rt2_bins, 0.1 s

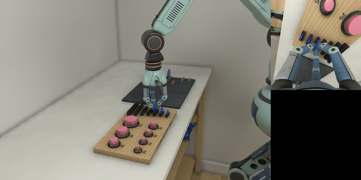R 417 214 60, -2 0 -100, 100 0 -2, 3, tips 0 -9 148, 7 6 147, -8 6 147. Base. Camera 122 1093 504, 36 -85 -38, -93 -38 -4

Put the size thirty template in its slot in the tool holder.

0 128 128 127 128 128 128 254 128 127 129 129 129 128 127 129 128 128 128 128
